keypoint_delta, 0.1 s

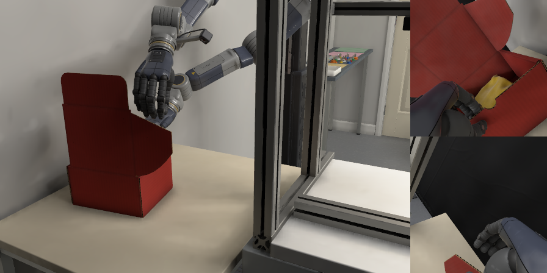R -106 262 904, -5 99 -13, -13 -14 -98, 39, tips 15 19 124, 21 74 125, 4 74 125, -12 75 122, -27 77 109. L -178 447 1111, -15 94 -30, 44 34 83, 0, tips 16 -43 122, 21 -56 125, 3 -55 124, -13 -54 122, -27 -57 108. Base. Camera 549, -1 34 94, 100 3 0

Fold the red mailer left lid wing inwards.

R500505500500501504499499496t500500499i500500500m500500500r500500500l500500500 L500500500500499500500499500t501482492i499513494m500501500r500501499l500500500 B500500500
